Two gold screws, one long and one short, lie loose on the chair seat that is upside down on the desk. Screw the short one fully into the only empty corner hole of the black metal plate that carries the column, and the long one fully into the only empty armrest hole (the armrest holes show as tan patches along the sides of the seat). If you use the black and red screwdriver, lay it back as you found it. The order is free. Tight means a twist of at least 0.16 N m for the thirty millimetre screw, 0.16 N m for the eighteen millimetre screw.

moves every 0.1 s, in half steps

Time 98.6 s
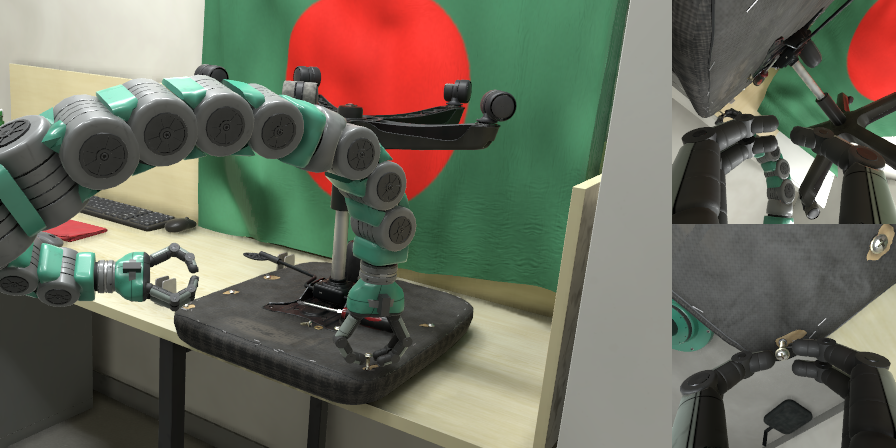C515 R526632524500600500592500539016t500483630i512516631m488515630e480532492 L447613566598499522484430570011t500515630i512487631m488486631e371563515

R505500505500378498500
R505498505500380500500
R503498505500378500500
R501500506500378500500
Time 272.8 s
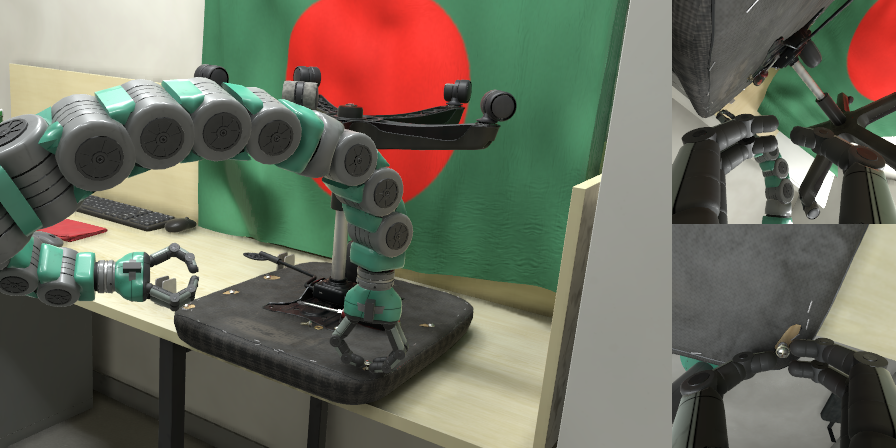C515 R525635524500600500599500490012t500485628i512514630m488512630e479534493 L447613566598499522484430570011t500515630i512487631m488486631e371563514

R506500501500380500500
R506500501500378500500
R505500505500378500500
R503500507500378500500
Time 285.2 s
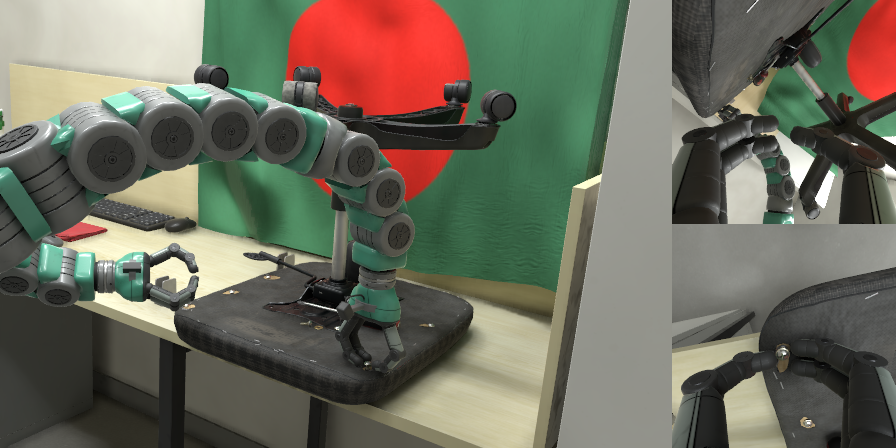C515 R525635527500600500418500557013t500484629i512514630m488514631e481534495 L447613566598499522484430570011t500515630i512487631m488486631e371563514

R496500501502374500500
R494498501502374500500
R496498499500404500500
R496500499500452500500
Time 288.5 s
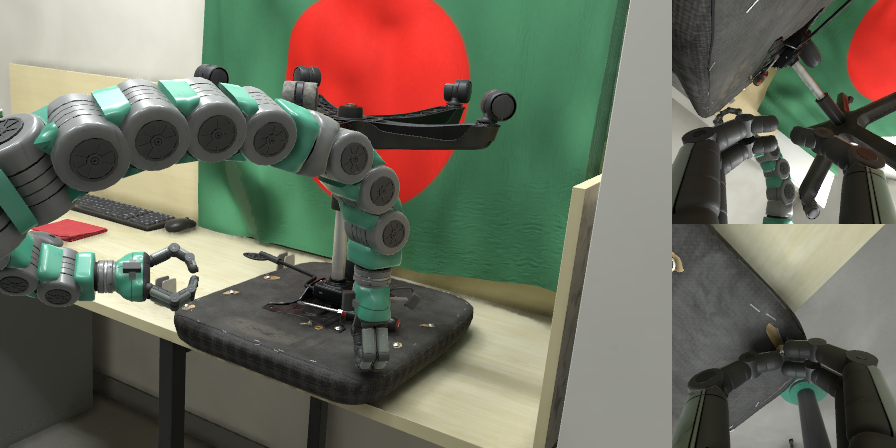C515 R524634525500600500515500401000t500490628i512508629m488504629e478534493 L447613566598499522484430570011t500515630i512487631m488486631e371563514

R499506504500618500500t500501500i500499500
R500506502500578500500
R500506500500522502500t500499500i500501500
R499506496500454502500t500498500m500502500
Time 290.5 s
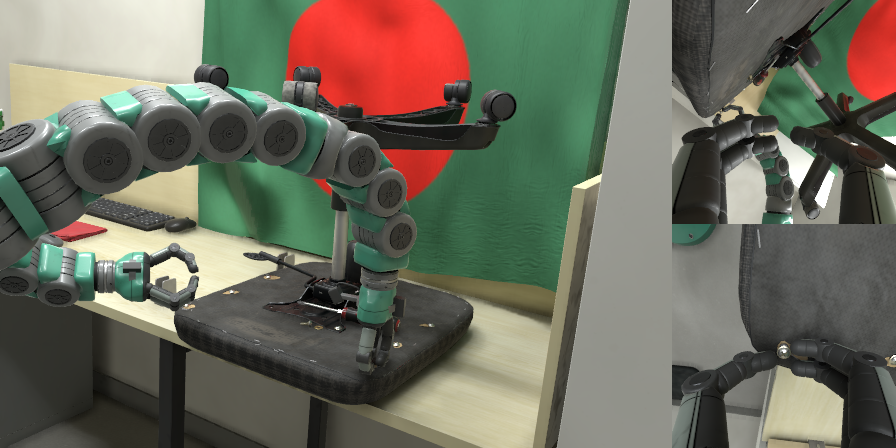C515 R526635525500600500532500595012t500485629i512514631m488514630e481535494 L447613566598499522484430570011t500515630i512487631m488486631e371563514

R499500506500376500500
R497500506500374500500
R497500506500374500500
R495500505500372500500
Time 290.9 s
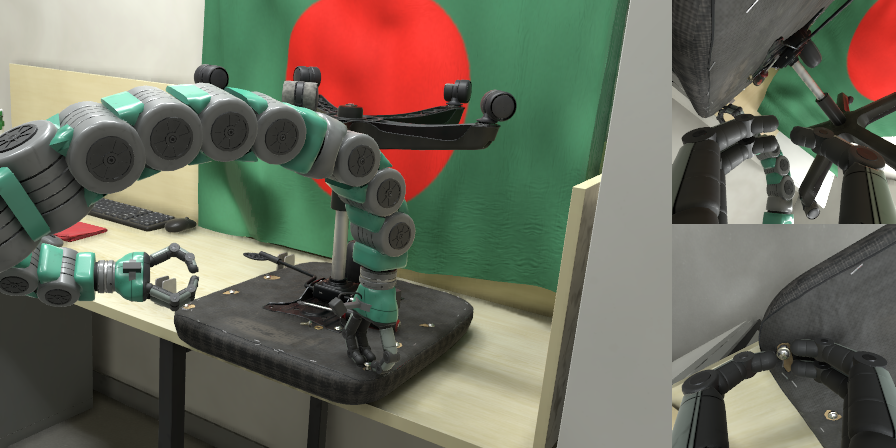C515 R526635527500600500438500579012t500485629i512514631m488514630e481534495 L447613566598499522484430570011t500515630i512487631m488486631e371563514

R495500503500372500500
R494500501500372500500t500504501i500495500m500496501
R494500499500374500500t500505501
R494500499500392500500t500499500i500495500m500495500
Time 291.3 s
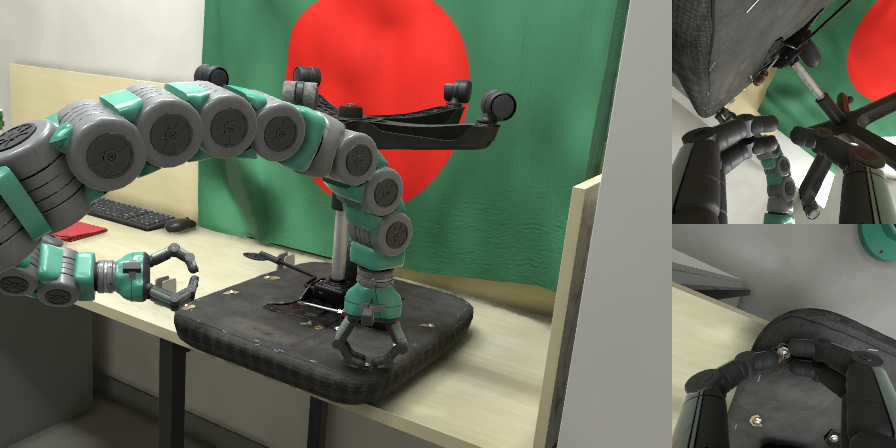C515 R525635527500600500400500501008t500487630i512511631m488512631e480534495 L447613566598499522484430570011t500515630i512487631m488486631e371563514

R496500499500438502500t500499499i500500499m500495499
R498500500500498502500i500500499m500495500
R504500501500562500500m500495500
R506500501500606500500t500504498i500496499m500499499
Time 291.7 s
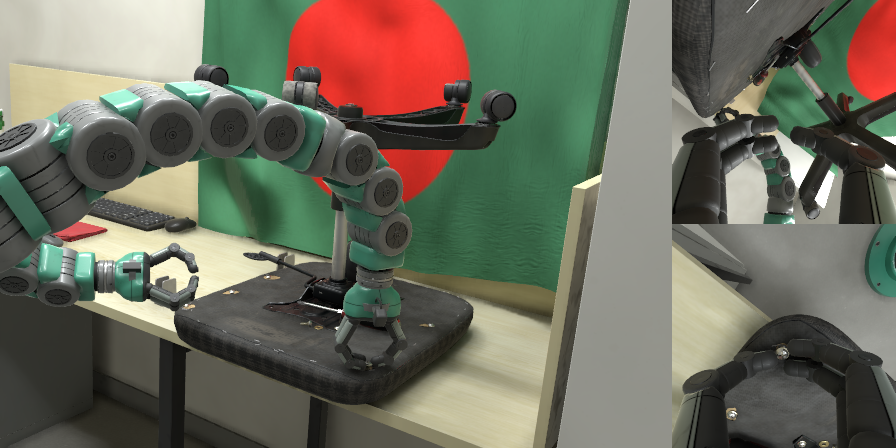C515 R525635527500600500400500492007t500485630i512511631m488506631e480534495 L447613566598499522484430570011t500515630i512487631m488486631e371563514

R506500499500626500500t500508496i500493497m500497497
R506500499500628500500t500511494i500490495m500495495
R506500499498628500500
R505504497498626500500t500507497m500496498
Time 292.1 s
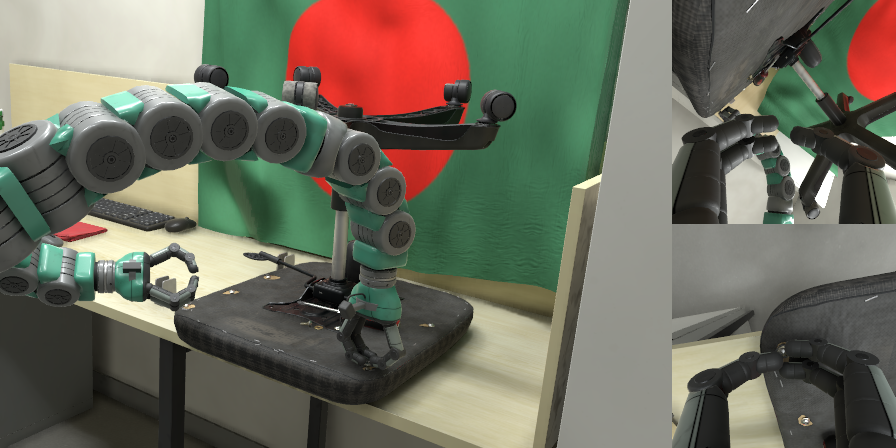C515 R526634527500600500431500572000t500491627i512508628m488502627e481534495 L447613566598499522484430570011t500515630i512487631m488486631e371563514

R503506494500628498500t500504498i500494499m500500501
R503506494500628498500t500502500i500496500m500502502
R503506494500628500500t500500501i500498501m500504503
R501506494500626500500
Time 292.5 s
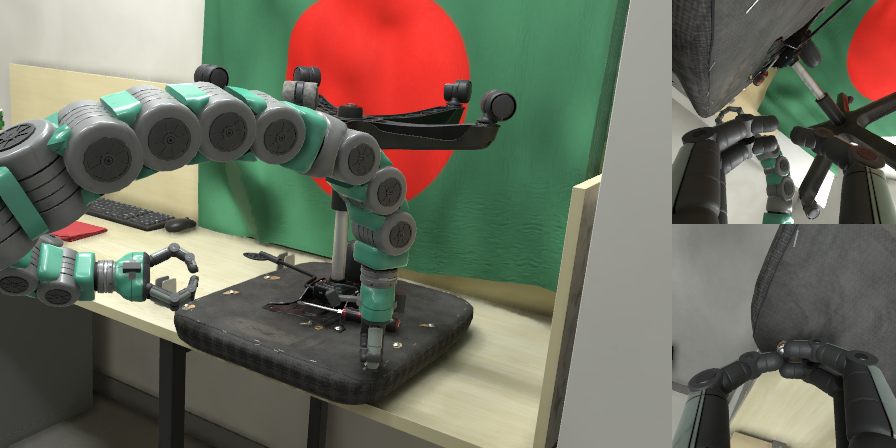C515 R526634526500600500514500599000t500490627i512508629m488503628e480534494 L447613566598499522484430570011t500515630i512487631m488486631e371563514

R499506494500624500500
R499506494500622500500
R497506493500622500500
R497506493500622500500
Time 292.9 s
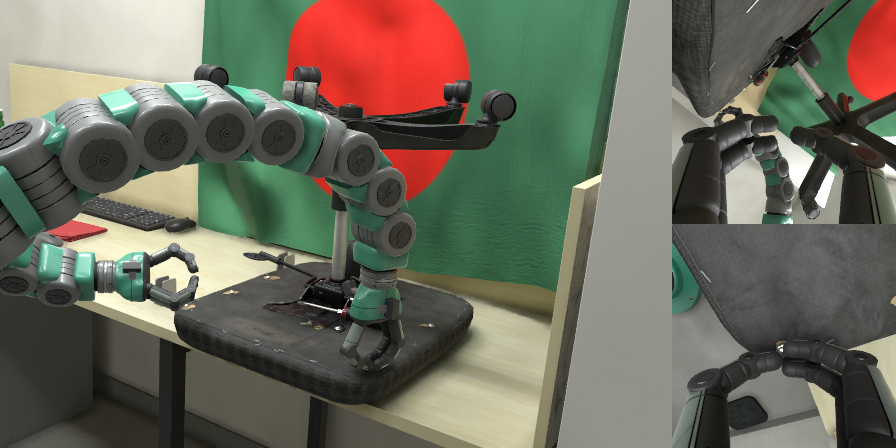C515 R526634525500600500584500554000t500490628i512507629m488505630e480534493 L447613566598499522484430570011t500515630i512487631m488486631e371563514

R495506495498622500500
R494506497498622500500
R494508497500622500500
R494508499500622500500
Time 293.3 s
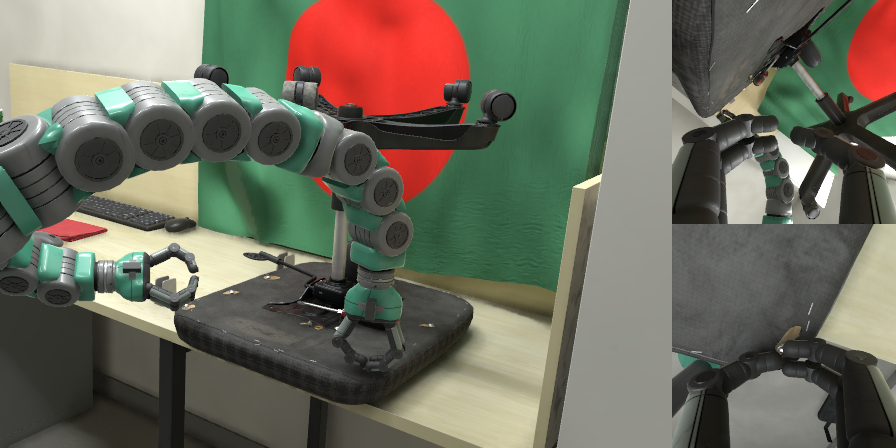C515 R525634524500600500596500472000t500490628i512507629m488505630e479534493 L447613566598499522484430570011t500515630i512487631m488486631e371563514

R494508499500622500500
R494508501500622500500
R495508503500622500500
R495508503500622502500
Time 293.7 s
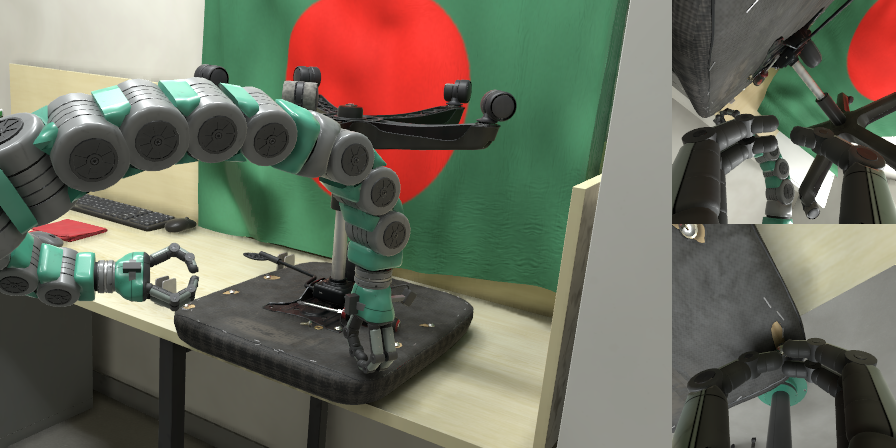C515 R524634525500600500541500409000t500490628i512507629m488505630e478534493 L447613566598499522484430570011t500515630i512487631m488486631e371563514

R497508504500622502500e501504506
R499508504500624500500t500501500
R500508502498590500500
R500508502500542500500t500499500i500501500
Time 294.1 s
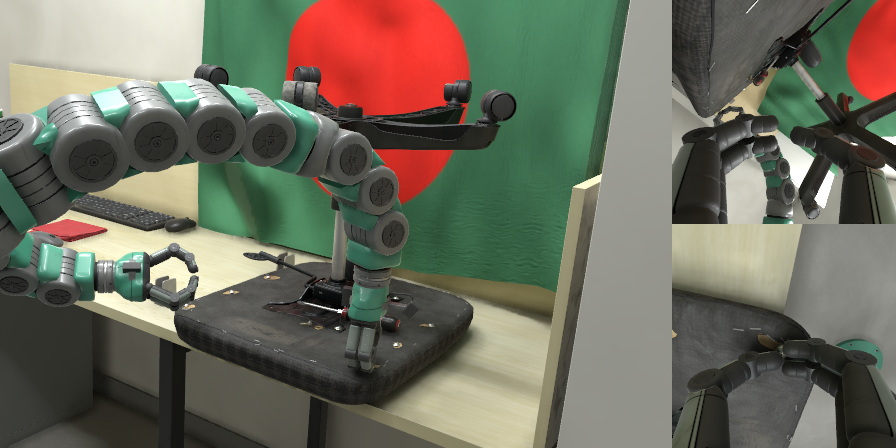C515 R524634526501600500464500407000t500490628i512507629m488505630e477534494 L447613566598499522484430570011t500515630i512487631m488486631e371563514

R498508500500510502500m500501500
Rt500498500i500502500m500502500
Rt500497501i500504501m500503500
Rt500495501i500506501m500505500
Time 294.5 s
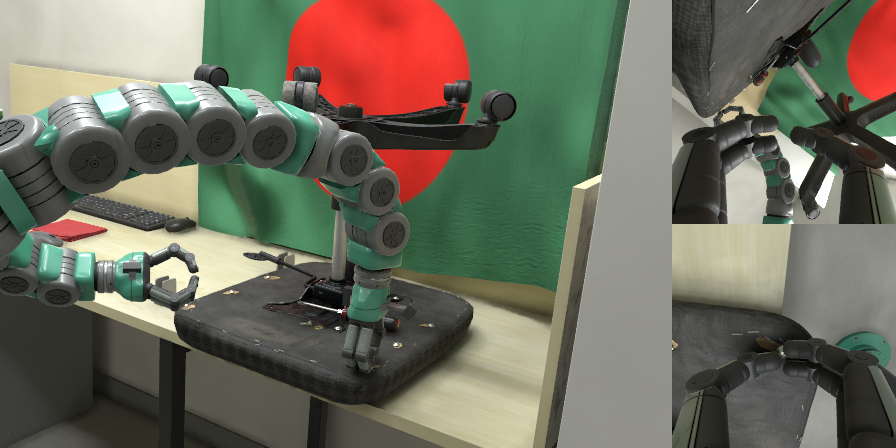C515 R524635526500600500460500408002t500488627i512508628m488507630e478535494 L447613566598499522484430570011t500515630i512487631m488486631e371563514

Rt500495501
R498504498500484500500t500496501i500504501
R499500496500440500500i500501500m500501500
R501498494500398500500t500500501m500501500
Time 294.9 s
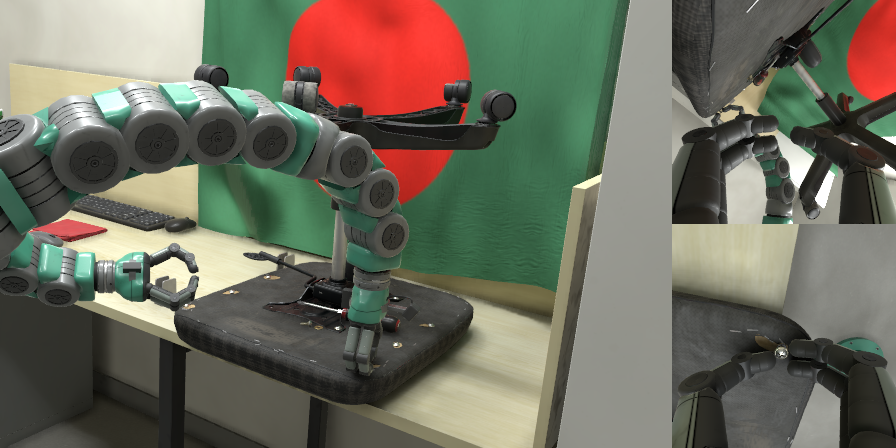C515 R523635526500600500476500403012t500483628i512513629m488510630e478535494 L447613566598499522484430570011t500515630i512487631m488486631e371563514

R503500494500378500500t500501500m500503500
R503500496500378500500t500502501i500501501
R503500494500380500500t500501501m500503501
R505500495500378500500
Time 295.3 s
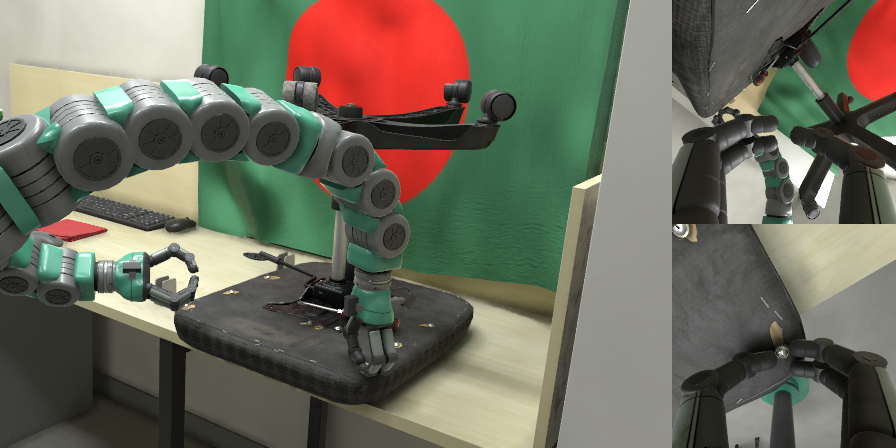C515 R524635525500600500548500412012t500485629i512513629m488513630e479534493 L447613566598499522484430570011t500515630i512487631m488486631e371563514

R505500497500378500500i500501501
R505500497500378502500
R504500499500380502500
R506500499500380500500
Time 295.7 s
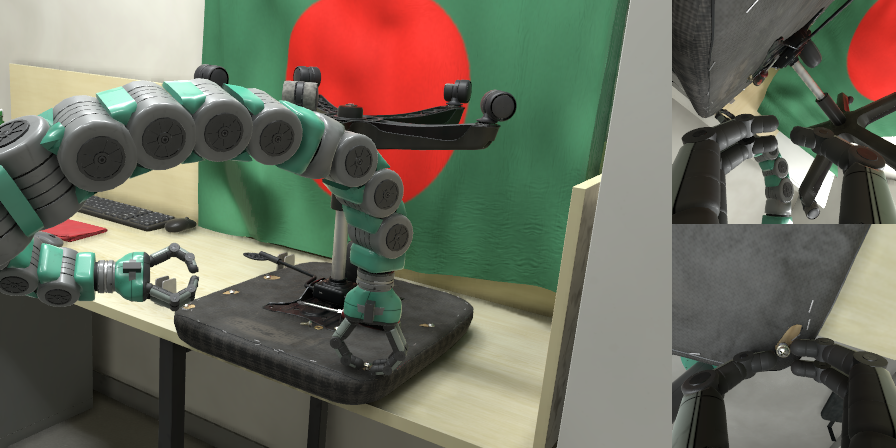C515 R525635524500600499599500490013t500485629i512514631m488514631e480534493 L447613566598499522484430570011t500515630i512487631m488486631e371563514

R507500503500380500500
R506500503500378500500
R505500505500378500500
R505498505502380500500
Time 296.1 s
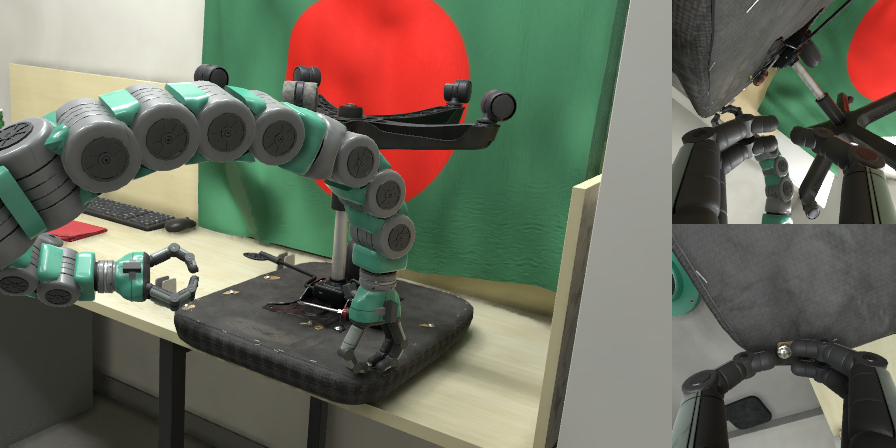C515 R526635524500600499573500568013t500485629i512514631m488514631e480534493 L447613566598499522484430570011t500515630i512487631m488486631e371563514

R503498507500380500500
R501500506500378500500
R501500506500376500500
R499500504500376502500
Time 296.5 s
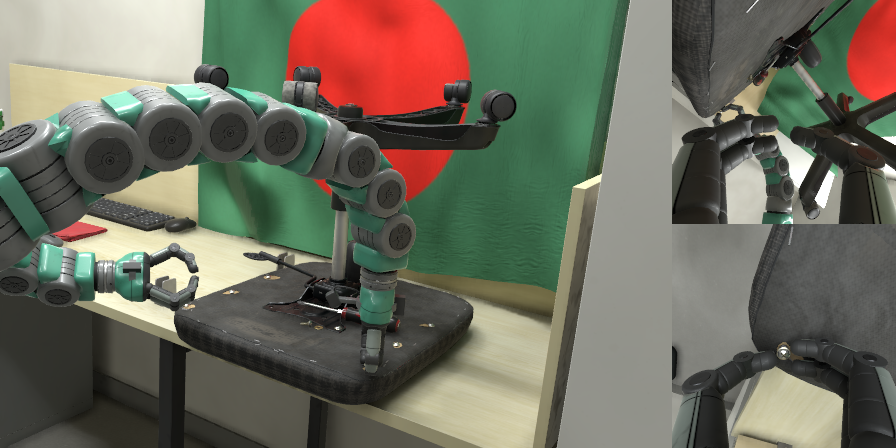C515 R526635526500600500496500600013t500485629i512514631m488514631e481535494 L447613566598499522484430570011t500515630i512487631m488486631e371563514

R497500506500374500500
R497500506500372500500
R495500505500372500500
R495500503500374500500
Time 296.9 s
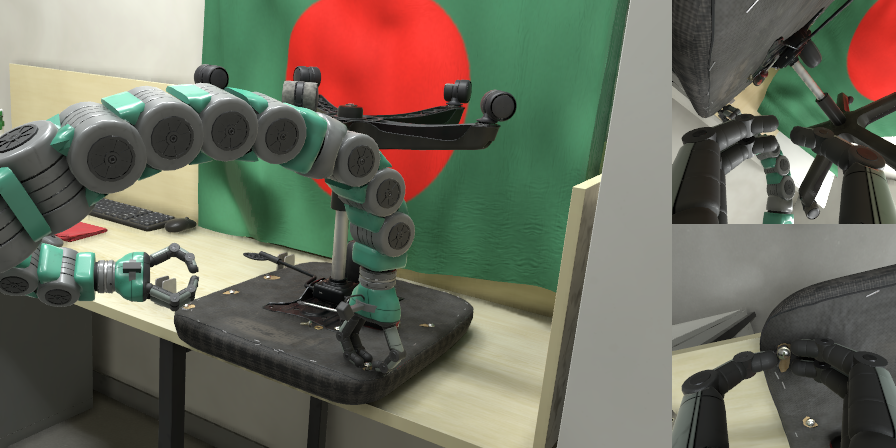C515 R526635527500600500420500559013t500485629i512514631m488514631e480534495 L447613566598499522484430570011t500515630i512487631m488486631e371563514

R494500501500372500500t500505500i500495500m500495500
R494500499500372500500
R494500499500400502500t500500501i500495500m500495500
R496500499500448502500t500498500i500500499m500495500
